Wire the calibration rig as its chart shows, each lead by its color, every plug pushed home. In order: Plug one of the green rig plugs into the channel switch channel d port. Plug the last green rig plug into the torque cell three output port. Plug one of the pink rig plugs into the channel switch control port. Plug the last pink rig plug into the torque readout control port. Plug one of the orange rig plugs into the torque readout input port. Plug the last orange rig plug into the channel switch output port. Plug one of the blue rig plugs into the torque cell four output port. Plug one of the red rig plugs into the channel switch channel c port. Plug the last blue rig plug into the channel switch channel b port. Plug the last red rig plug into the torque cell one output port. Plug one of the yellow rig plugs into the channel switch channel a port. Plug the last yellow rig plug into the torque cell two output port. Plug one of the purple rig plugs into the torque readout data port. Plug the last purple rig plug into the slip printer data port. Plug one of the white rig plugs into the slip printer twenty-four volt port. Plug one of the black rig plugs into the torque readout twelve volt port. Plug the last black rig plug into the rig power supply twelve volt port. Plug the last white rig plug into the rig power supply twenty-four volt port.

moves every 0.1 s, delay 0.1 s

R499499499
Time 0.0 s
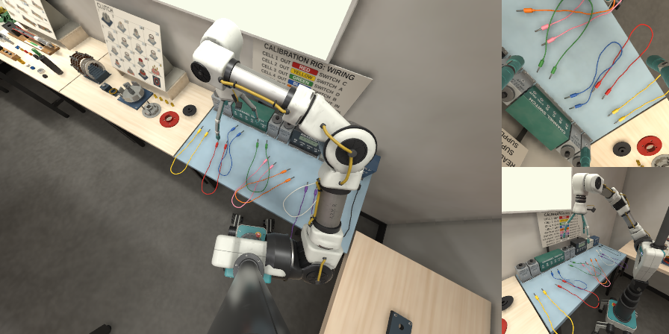C568 R481634353500600500401500513175t500404700i583548700m417548700e550579295

B499505494
B495517480
B491533462
B488546448
B487552441
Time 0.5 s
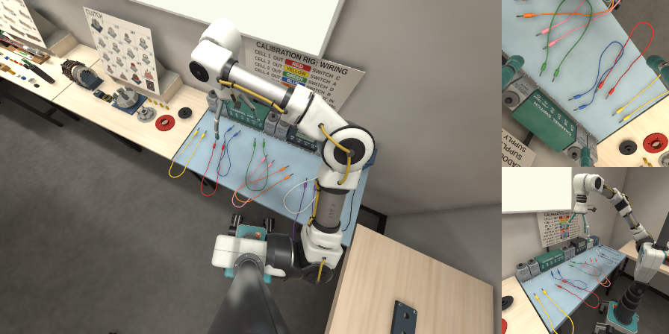C568 R478634354499600500401499513175t500404700i583548700m417548700e545579297

B487550442
B489540452
B493525469
B498509488
B501504497
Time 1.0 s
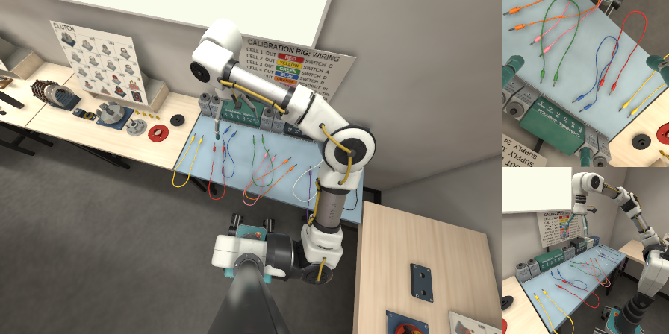C568 R482635353501600500401501513175t500404700i583548700m417548700e554579296

B501510498
B501522496
B501532494
B502540492
B502546490
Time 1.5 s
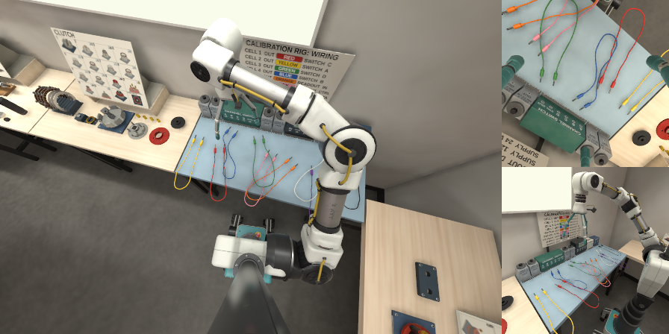C568 R479634354499600500401499513175t500404700i583548700m417548700e547579296

B502552488
B502556487
B503561486
R500499499 B503565485
B504569484
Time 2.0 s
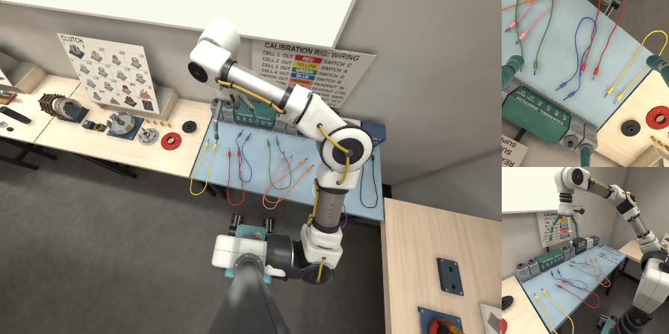C568 R479634354500600500401500513175t500404700i583548700m417548700e549580296

B504572483
B504575483
B503576482
B504576482
B504575483
